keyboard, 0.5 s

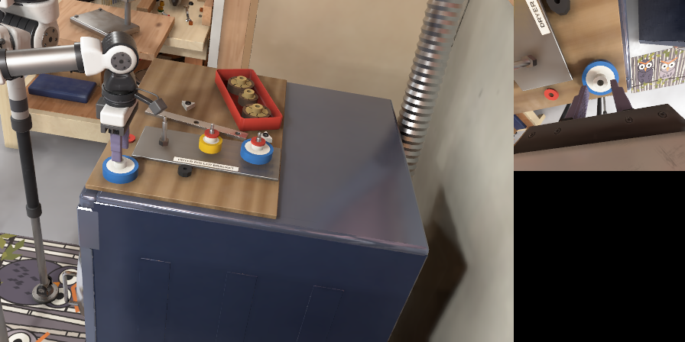R -191 699 972, 0 100 0, -9 0 -100, 40. Base. Camera 773, 9 59 80, 99 -15 0

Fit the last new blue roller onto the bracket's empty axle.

> f6 s1
